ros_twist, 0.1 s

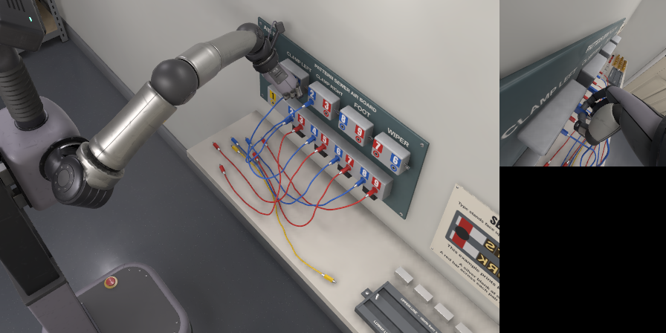R 639 -147 265, 37 18 -91, 4 -98 -18, 0, tips 13 34 89, 15 51 93, 6 38 52, -9 36 46. Base. Camera -62 -953 1269, 36 52 -77, 80 -60 -4

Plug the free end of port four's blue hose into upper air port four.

twist: {linear: {x: 0.000, y: 0.000, z: 0.000}, angular: {x: -0.54, y: -0.03, z: 0.00}}
gripper: {position: 0.000}
thumb: {thumb_x: 0.000, thumb_y: 0.000, thumb_z: 0.000}
index: {index_x: 0.000, index_y: 0.000, index_z: 0.000}
middle: {middle_x: 0.000, middle_y: 0.000, middle_z: 0.000}
ring: {ring_x: 0.000, ring_y: 0.000, ring_z: 0.000}
cmd_vel: {linear: {x: 0.000, y: 0.000}, angular: {z: 0.00}}
